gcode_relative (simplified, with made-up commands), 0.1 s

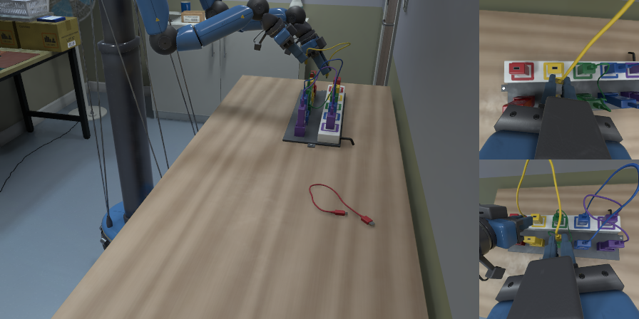R 577 -24 1070, 68 15 -72, 22 -98 0, 12. L 656 99 995, 57 -12 -81, -18 -98 1, 16. Base. Camera 726 -1523 1478, -21 85 -48, 97 24 0

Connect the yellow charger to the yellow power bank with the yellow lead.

T1 G91 G1 X3.9 Y3.2 Z-3.8 A0.0 B-0.1 C-0.3 S0.0
T2 G91 G1 X9.7 Y1.4 Z-5.5 A0.2 B0.0 C2.5 S0.0
